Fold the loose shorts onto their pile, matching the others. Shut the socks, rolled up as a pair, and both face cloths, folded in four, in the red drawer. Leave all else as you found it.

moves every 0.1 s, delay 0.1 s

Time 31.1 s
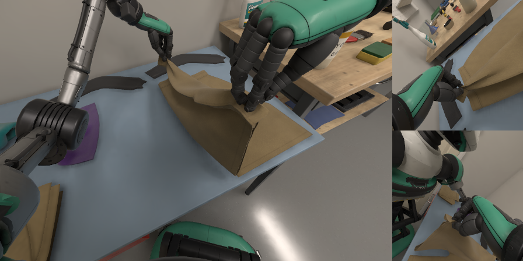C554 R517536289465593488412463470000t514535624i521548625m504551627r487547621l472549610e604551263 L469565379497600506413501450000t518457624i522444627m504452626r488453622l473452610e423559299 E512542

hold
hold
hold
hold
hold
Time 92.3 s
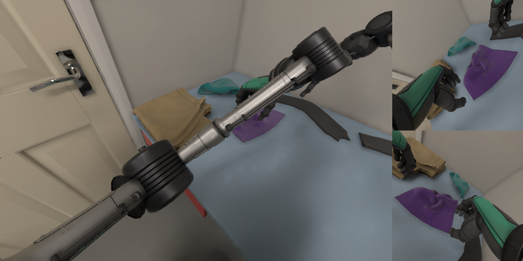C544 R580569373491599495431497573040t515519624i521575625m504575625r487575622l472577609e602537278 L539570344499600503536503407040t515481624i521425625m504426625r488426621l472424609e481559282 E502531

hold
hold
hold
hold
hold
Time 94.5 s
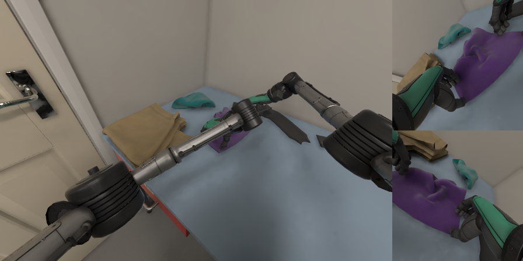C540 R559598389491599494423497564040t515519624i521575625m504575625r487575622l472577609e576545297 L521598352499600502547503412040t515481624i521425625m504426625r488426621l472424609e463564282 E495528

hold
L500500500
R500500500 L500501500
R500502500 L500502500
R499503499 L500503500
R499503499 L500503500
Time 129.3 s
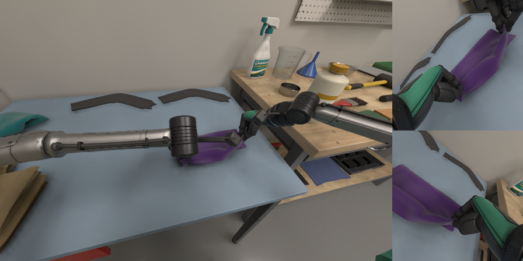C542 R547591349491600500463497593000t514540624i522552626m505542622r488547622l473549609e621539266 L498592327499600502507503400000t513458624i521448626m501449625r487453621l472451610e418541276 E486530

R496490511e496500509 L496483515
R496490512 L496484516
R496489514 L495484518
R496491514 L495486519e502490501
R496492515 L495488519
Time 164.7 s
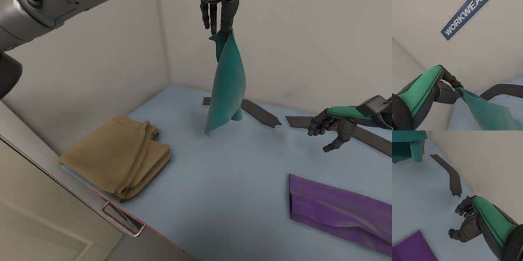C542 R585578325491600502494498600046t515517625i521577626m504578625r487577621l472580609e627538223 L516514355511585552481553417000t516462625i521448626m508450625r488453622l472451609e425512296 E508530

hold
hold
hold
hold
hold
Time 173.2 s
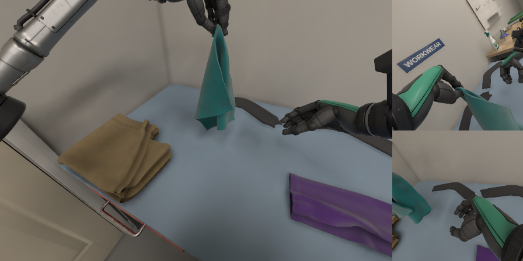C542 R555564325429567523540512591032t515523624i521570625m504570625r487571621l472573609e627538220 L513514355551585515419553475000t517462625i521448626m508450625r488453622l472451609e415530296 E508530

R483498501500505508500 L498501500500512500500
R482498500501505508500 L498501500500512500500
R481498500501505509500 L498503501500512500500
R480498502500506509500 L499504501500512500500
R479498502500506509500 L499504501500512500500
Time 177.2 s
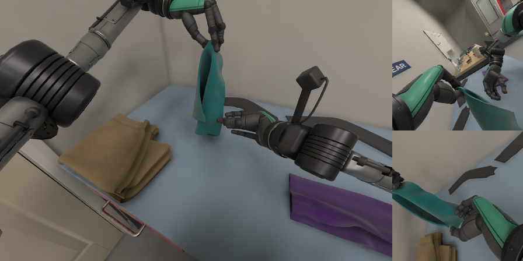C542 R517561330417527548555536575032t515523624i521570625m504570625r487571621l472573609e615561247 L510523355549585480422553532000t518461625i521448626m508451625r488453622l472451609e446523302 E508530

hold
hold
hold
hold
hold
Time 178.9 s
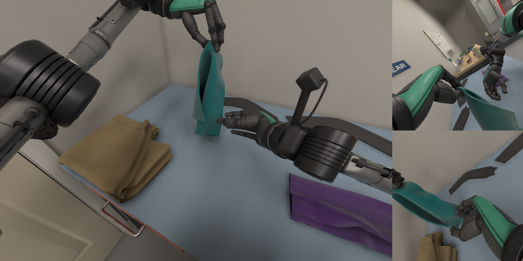C542 R516561329418527551557533575032t515523624i521570625m504570625r487571621l472573609e613563248 L510523355549585480422553532000t518461625i521448626m508451625r488453622l472451609e446523302 E508530

R488500495506509494500
R488499496506509495500
R489500498506509495500
R489500499506509495500e473520515
R489501501506509495500e472520514
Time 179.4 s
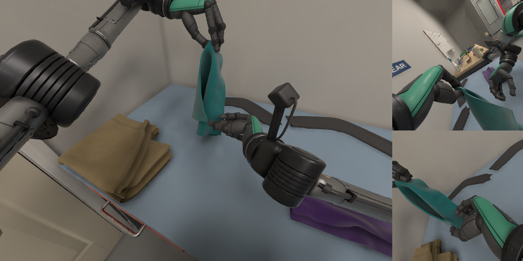C542 R511561327430529565571520568032t515523624i521570625m504570625r487571621l472573609e602570257 L510523355549585480422553532000t518461625i521448626m508451625r488453622l472451609e446523302 E508530

R488502502505508495500e475514513
R489501504504507496500
R489501505503504498500
R490503507
R490504511
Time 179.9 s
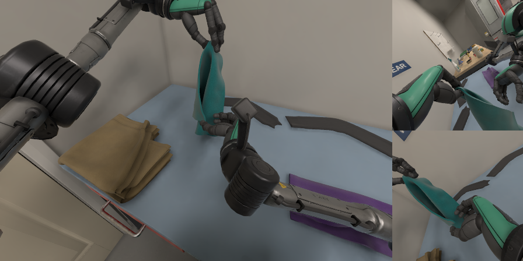C542 R506562330439528574579511561032t515523624i521570625m504570625r487571621l472573609e592575262 L510523355550585480422553532000t518461625i521448626m508451625r488453622l472451609e446523302 E508530

R490505513
R490505515
R490505514
R494503510e492505502
hold
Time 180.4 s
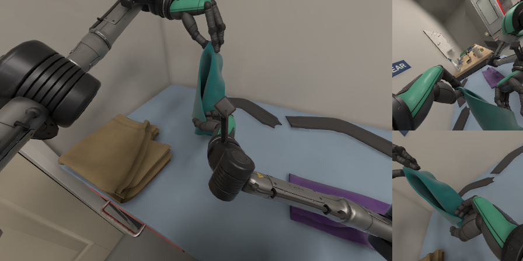C542 R501565336439528574579511561032t515523624i521570625m504570625r487571621l472573609e587577265 L510523355549585480422553532000t518461625i521448626m508451625r488453622l472451609e446523302 E508530

hold
hold
hold
hold
hold
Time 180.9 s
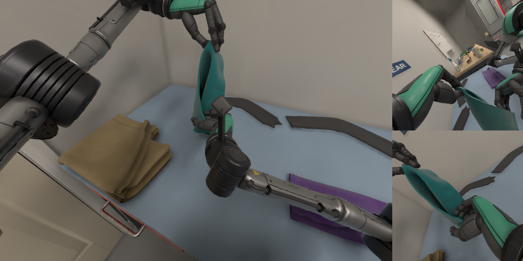C542 R501565337439528574579511561032t515523624i521570625m504570625r487571621l472573609e587577265 L510523355549585480422553532000t518461625i521448626m508451625r488453622l472451609e446523302 E508530

hold
hold
hold
hold
hold
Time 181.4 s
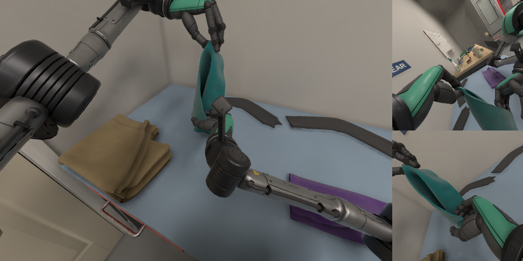C542 R501565337439528574579511561032t515523624i521570625m504570625r487571621l472573609e587577264 L510523355549585480422553532000t518461625i521448626m508451625r488453622l472451609e446523302 E508530

hold
hold
hold
hold
hold
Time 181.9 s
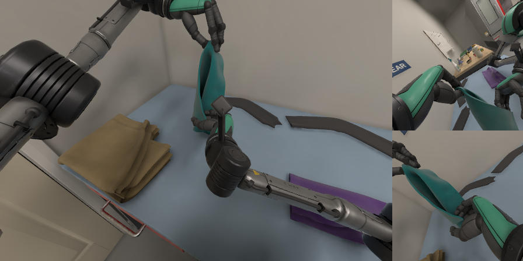C542 R501565337439528574579511561032t515523624i521570625m504570625r487571621l472573609e587577264 L510523355549585480422553532000t518461625i521448626m508451625r488453622l472451609e446523302 E508530

hold
hold
hold
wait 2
Rt500504501i500495500m500494500r500495500l500495500
hold
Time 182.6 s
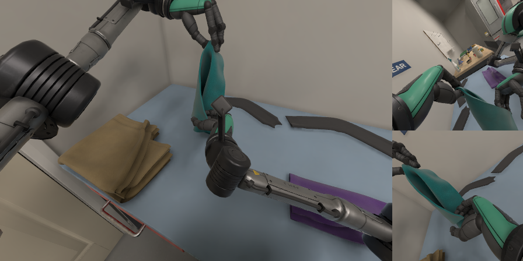C542 R501565337439528574579511561031t515524624i521569625m504569626r487570621l472572609e587577264 L510523355549585480422553532000t518461625i521448626m508451625r488453622l472451609e446523302 E508530

Rt500505500i500495500r500495500l500495500
Rt500506500i500495500m500494500r500495500l500495500
Rt500506500i500495500m500494500r500495500l500495500
Ri500495500m500494500r500495500l500495500
Rt500505500i500495500m500494500r500495500l501495500
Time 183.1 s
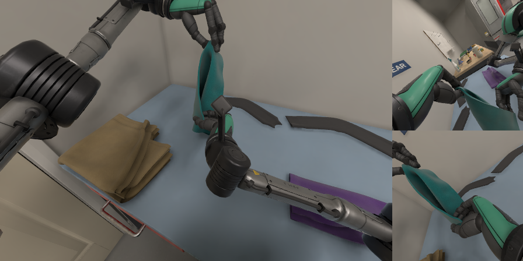C542 R501565337439528574579511561013t515532625i521561625m504559626r487562621l472564609e587577264 L510523355549585480422553532000t518461625i521448626m508451625r488453622l472451609e446523302 E508530

Rt500506500i500495500m500494500r500495500l501495500
Rt500506500i500494500m500494500r500495500l500495500
Rt500506500i500494500m500494500r500495500l500495500
Rt500506500i500494500m500494500r500495500l500495500
Rt500507499i500494499m501494499r500495500l500495500
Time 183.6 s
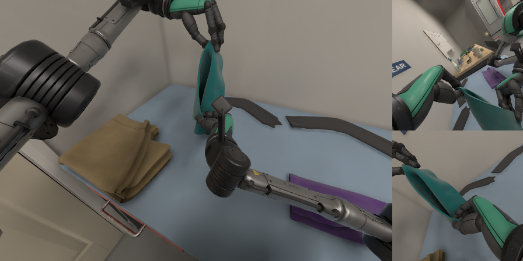C542 R501565337439528574579511561000t515538625i521554626m503551626r487554622l472556609e587577264 L510523355549585480422553532000t518461625i521448626m508451625r488453622l472451609e446523302 E508530

Rt500509499i500493498r500495500l500495500
Rt501511497i500493498r500494500l500494500
Rt503527488i498485494m501491495
Rt505542477i497476489m501485492
Rt506547471i497473486m501484491
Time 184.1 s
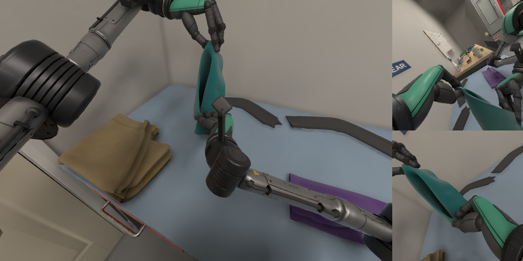C542 R501565337439528574579511561000t515539626i520551626m504550627r487547622l472549609e587577264 L510523355549585480422553532000t518461625i521448626m508451625r488453622l472451609e446523302 E508530

R499499501
hold
R500499501
R500500501
hold
hold
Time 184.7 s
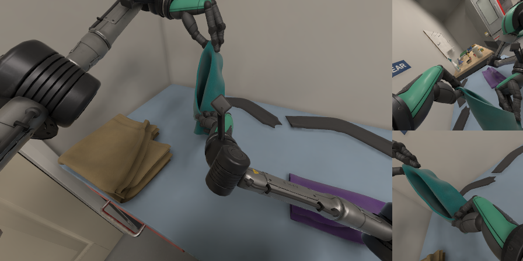C542 R501565337439528574579511561000t516540625i522551626m504549626r487547622l472549609e587577265 L510523355549585480422553532000t518461625i521448626m508451625r488453622l472451609e446523302 E508530

R499499501
hold
hold
R500499500
R500499501
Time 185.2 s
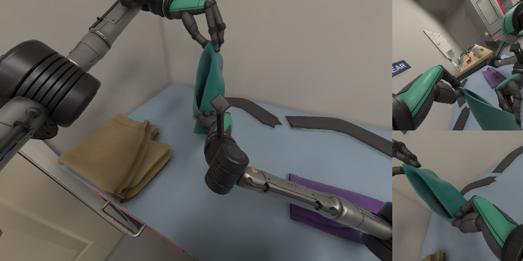C542 R500565338439528574579511561000t516540625i522551626m504549626r487547622l472549609e586577265 L510523355549585480422553532000t518461625i521448626m508451625r488453622l472451609e446523302 E508530

hold
hold
hold
hold
R506498497499499495500 L499498500501497501500
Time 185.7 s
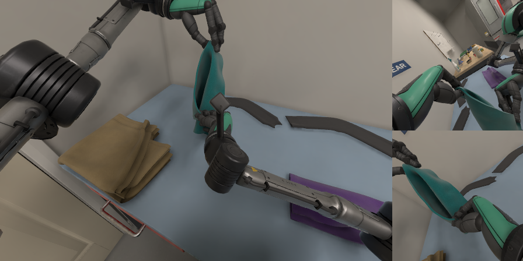C542 R500565338439528574579511561000t516540625i522551626m504549626r487547622l472549609e586577265 L510523355549585480422553532000t518461625i521448626m508451625r488453622l472451609e446523302 E508530

R511497494498498491500 L499497500501493501500
R515495493497497489500t506546472 L498496499501490501500
R515494492497496488500 L498497498501490501500
R516493493497497488500e517485499 L498497499502490502500
R516493493497497488500e517484499 L499497499502490502500
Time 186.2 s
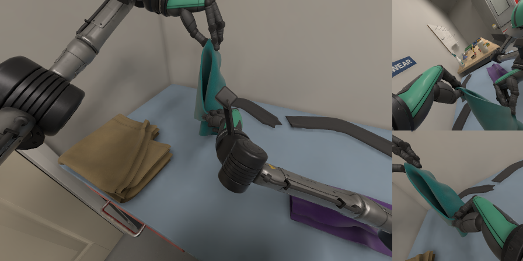C542 R507563335442541570577499564000t516540625i522551626m504549626r487547622l472549609e593572264 L509522355549586489416550522000t518462625i521448626m508451625r488453622l472451609e435529302 E508530

R516492493497497489500 L499498499502490502500
R517492493497497489500 L499499499501490501500e479503496
R518492493497497489500 L499499500501490501500
R518490493498497489500 L499498500501490501500
R520489493498497489500 L499499499502491502500
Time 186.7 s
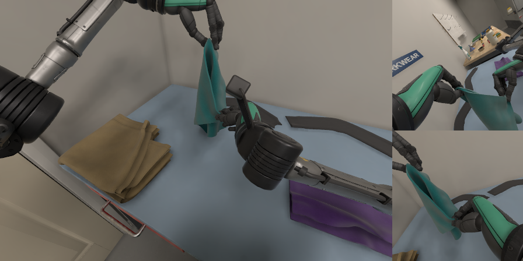C542 R516560331447555565572488568000t516540625i522551626m504549626r487547622l472549609e601565262 L509521356548588500412548508000t518462625i521448626m508451625r488453622l472451609e425530300 E508530

R521488494497497489500 L499499499502491502500
R521486495497497489500 L499499500502491502500
R521485496497497489500e516480493 L499499500501491501500
R520484497498497489500 L499499499501491501500
R519484498498497490500 L499499499501490501500
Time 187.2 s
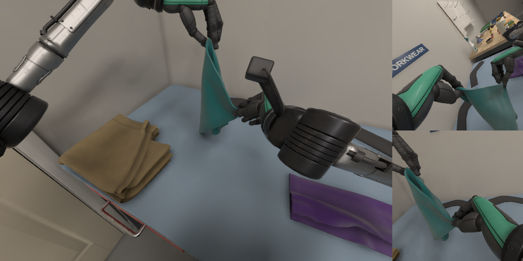C542 R527553329456567560565478573000t516540625i522551626m504549626r487547622l472549609e609556258 L508521356545589509411545495000t517462625i521448626m508451625r488453622l472451609e419531298 E508530

R518484498497497489500 L499499499502490502500
R518482499497497489500 L499500499502490502500
R518481500497497489500 L499501499502490502500
R518480501497497489500 L499501499501490502500
R517479502497497488500 L499502500501490502500
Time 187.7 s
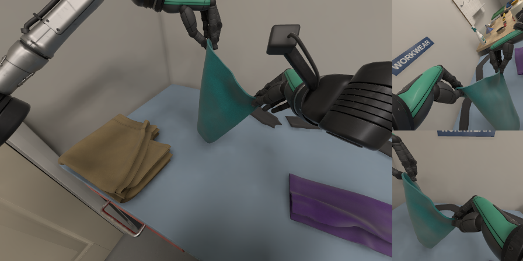C542 R537545329466577554556470577000t516540625i522551626m504548626r487547622l472549609e614549256 L507522356539590519412543481000t517462625i522448626m508451625r488453622l472451609e413530296 E508530

R515479503498497488500 L499502500501491501500
R513480505498497489500 L499503499502491502500e491494495
R511481505497497489500 L499503499502490502500
R509483506497497488500 L500503499502490502500
R506484506497497488500e498484507 L499504500501490502500
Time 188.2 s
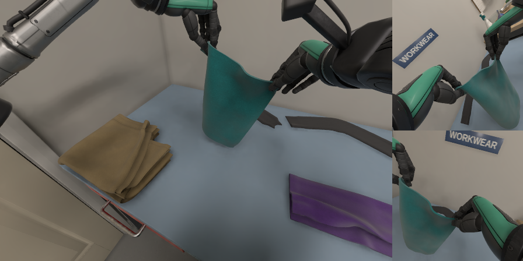C542 R543536331480585549545464581000t516540625i522552626m504548626r487547622l472549609e614542257 L507523357533590527415541467000t517462625i522448626m508451625r488453622l472451609e409527293 E508530

R505485506497496488500e497485507 L500503500501490502500
R505485506498497489500 L499503500502490502500
R504487506498497489500 L499504500502490502500
R503488506498497489500 L499504499502490502500
R503488506497497488500 L500505499501489502500
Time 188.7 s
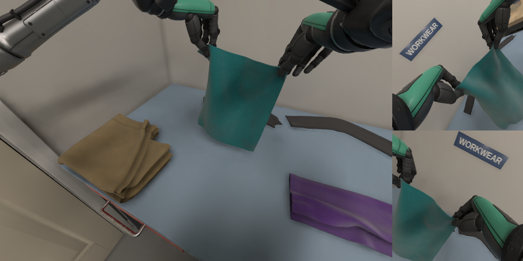C542 R546529334495589544533459585000t517541625i522552626m504548626r487547622l472549609e612535261 L506525357525591534420539454000t517462625i522448626m508451625r488453622l472451609e408525292 E508530

R503489506497497489500 L500504500501490502500
R501493504498498493500 L500503500501494501500
R500498501500499497500
R500500500
hold
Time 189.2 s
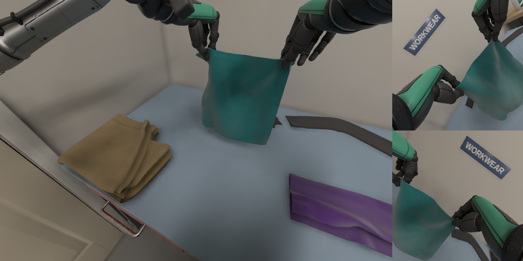C542 R547527335503591542526458587000t517541625i522552626m504548626r487547622l472549609e610533263 L506527357520590538424539447000t517462625i522448626m508451625r488453622l472451609e408524292 E508530

hold
hold
hold
hold
hold
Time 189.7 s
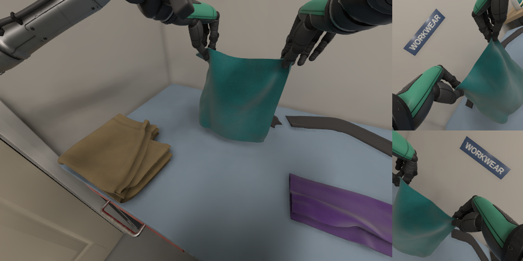C542 R547527336503591542526458587000t517541625i522552626m504548626r487547622l472549609e610533263 L506527357520590537424539447000t517462625i522448626m508451625r488453622l472451609e408524292 E508530

hold
hold
hold
hold
hold
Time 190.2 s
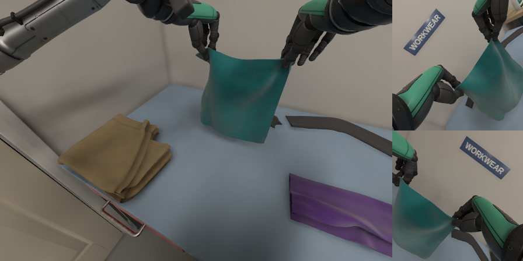C542 R547527336503591542526458587000t517541625i522552626m504548626r487547622l472549609e610533263 L506527357520590537424539447000t517462625i522448626m508451625r488453622l472451609e408524292 E508530

hold
hold
hold
hold
hold
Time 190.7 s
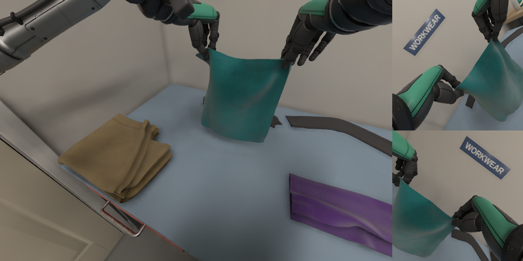C542 R547527336503591542526458587000t517541625i522552626m504548626r487547622l472549609e610533263 L506527357520590537424539447000t517462625i522448626m508451625r488453622l472451609e408524292 E508530

hold
hold
hold
hold
hold
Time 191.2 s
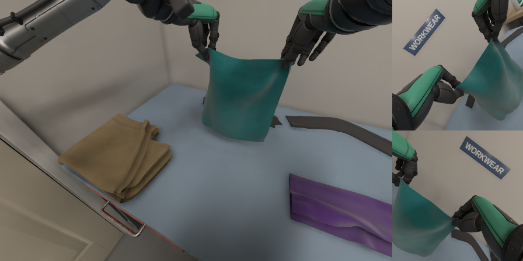C542 R547527336503591542526458587000t517541625i522552626m504548626r487547622l472549609e610533263 L506527357520590537424539447000t517462625i522448626m508451625r488453622l472451609e408524292 E508530

hold
hold
hold
hold
hold
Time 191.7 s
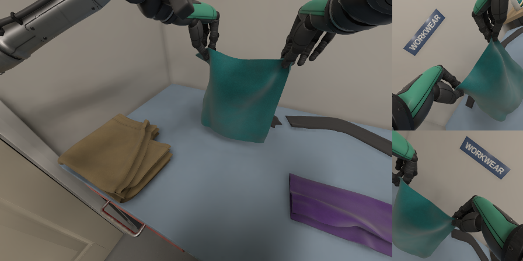C542 R547527336503591542526458587000t517541625i522552626m504548626r487547622l472549609e610533263 L506527357520590538424539447000t517462625i522448626m508451625r488453622l472451609e408524292 E508530

hold
hold
hold
hold
hold
hold
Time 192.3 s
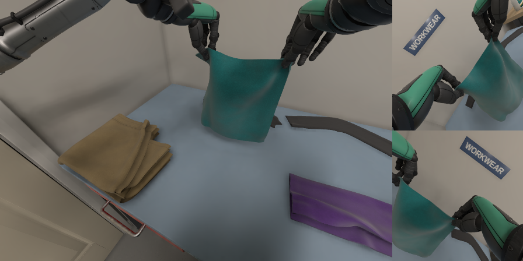C542 R547527336503591542526458587000t517541625i522552626m504548626r487547622l472549609e610533263 L506527357520590537424539447000t517462625i522448626m508451625r488453622l472451609e408524292 E508530

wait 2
B495504494
B485511482
B473520467
R496496495 B464527456
B459532449
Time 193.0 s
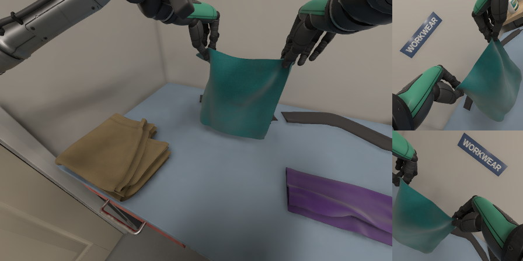C542 R547527336503591542526459587000t517541625i522552626m504548626r487547622l472549609e609533262 L506527357520591537424538447000t517462625i522448626m508451625r488453622l472451609e407524291 E508530

B458533447
B461531449
B466526457
B475519469
B487509484
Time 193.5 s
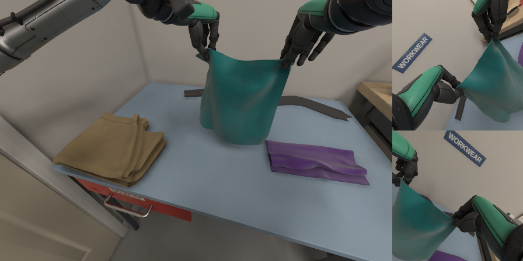C542 R547526336503590543526458587000t516541625i522552626m504548626r487547622l472549609e610533262 L506526357520590538424539447000t517462625i522448626m508451625r488453622l472451609e408524292 E508530

hold
hold
hold
hold
hold
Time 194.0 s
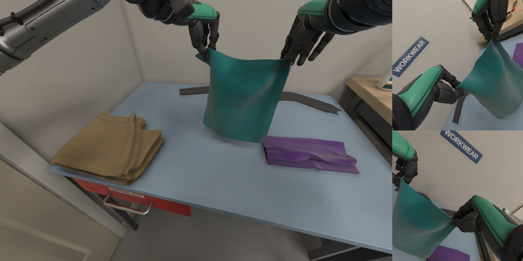C542 R547527336503591542526459587000t516541625i522552626m504548626r487547622l472549609e609533262 L506527357520591537424538447000t517462625i522448626m508451625r488453622l472451609e407524291 E508530

hold
hold
hold
hold
hold
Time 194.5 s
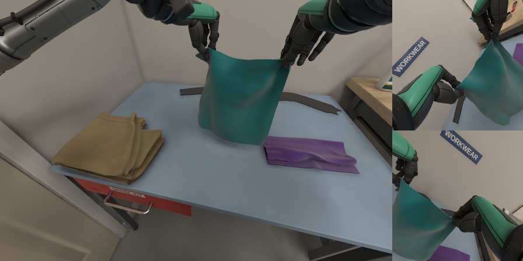C542 R547527336503591542526458587000t516541625i522552626m504548626r487547622l472549609e610533263 L506527357520591537424539447000t517462625i522448626m508451625r488453622l472451609e407524292 E508530

hold
R500500512500498500500 L498500508500498500500
R500500524501496500500 L496500517500496500500
R500500531501495500500 L494500522501495500500
R500499531501495500500 L494500522501495500500
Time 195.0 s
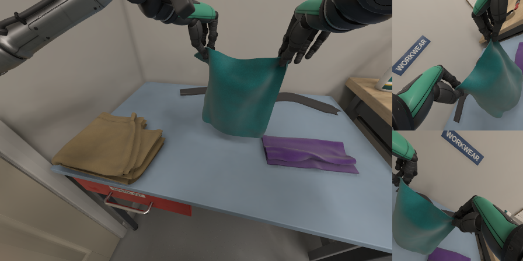C542 R547527342502590543523458588000t517541625i522552626m504548626r487547622l472549609e608534265 L505527361519590538426539445000t517462625i522448626m508451625r488453622l472451609e409524293 E508530

R500499530501495500500 L495499521501494500500
R501499530501495499500 L496499521501494500500
R501499530501495499500 L497499522501495500500
R501499530501495500500e494499506 L497500523501495499500
R501499529502494500500 L498500522501494499500
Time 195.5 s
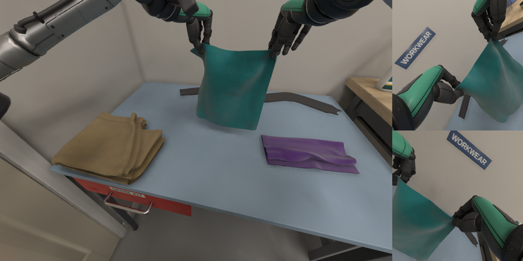C542 R547527357499590543515458589000t517541625i522552626m504548626r487547622l472549609e604534269 L502526372515590541431539439000t517462625i522448626m508451625r488453622l472451609e413524295 E508530

R502499529502494500500 L498500522501494500500
R502499529502495500500 L499499522501495500500
R502499529501495500500 L499499523501495500500e511495503
R502499529501495500500 L499499523501495500500
R502499529502495500500 L500499523501495500500
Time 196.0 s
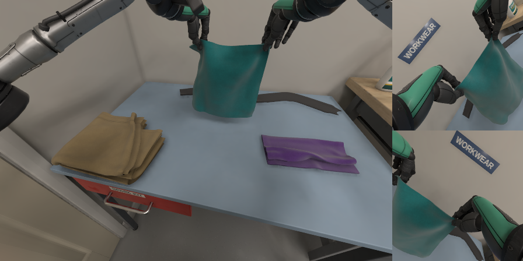C542 R548527372495590544506457590000t517541625i522552626m504548626r487547622l472549609e600534273 L501526384512589543438541433000t517462625i522448626m508451625r488453622l472451609e420522297 E508530

R503501531502496500500 L501502525501496500500
R503504534502497500500 L503505528502497500500
R503507535501498500500 L503508529502497500500
R503510532501498500500 L503511527501497500500
R503512524502498500500e489500507 L502513521501497499500
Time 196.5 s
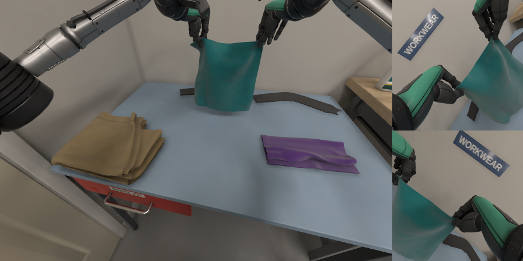C542 R549529388492589544501456590000t517541625i522552626m504548626r487547622l472549609e591534278 L502529397509589545442542430000t516462625i522448626m508451625r488453622l472451609e430523300 E508530

R502515516502497500500 L502515513501497499500
R501520507501497500500 L501519504501497500500
R500525501501497500500 L499525497501497500500
R500527497501498500500 L497528492501497500500
R499525495 L498525489e483509497
